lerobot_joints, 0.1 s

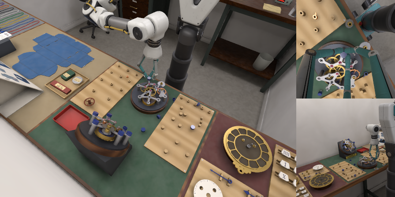R joints 38 39 -64 130 -126 105 145, 267 -81 934, -1 0 -100, -37 93 0, 8, tips 0 -13 198, 5 -1 198, -5 10 198. Torso joints 504. Camera 827 175 1547, -56 -25 -79, -50 86 8
{"j1.pos": 38.2, "j2.pos": 39.4, "j3.pos": -64.1, "j4.pos": 129.8, "j5.pos": -126.3, "j6.pos": 105.0, "j7.pos": 144.9, "grip.pos": 4, "thumb_x.pos": 0.0, "thumb_y.pos": -13.5, "thumb_z.pos": 197.7, "index_x.pos": 5.5, "index_y.pos": -0.8, "index_z.pos": 197.9, "middle_x.pos": -5.0, "middle_y.pos": 10.5, "middle_z.pos": 197.8, "t1.pos": 504.0}

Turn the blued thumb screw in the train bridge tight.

{"j1.pos": 37.2, "j2.pos": 38.7, "j3.pos": -61.8, "j4.pos": 129.5, "j5.pos": -126.9, "j6.pos": 106.3, "j7.pos": 152.6, "grip.pos": 0, "thumb_x.pos": 0.0, "thumb_y.pos": -12.6, "thumb_z.pos": 197.8, "index_x.pos": 3.7, "index_y.pos": -0.4, "index_z.pos": 197.4, "middle_x.pos": -4.3, "middle_y.pos": 8.0, "middle_z.pos": 197.3, "t1.pos": 504.1}
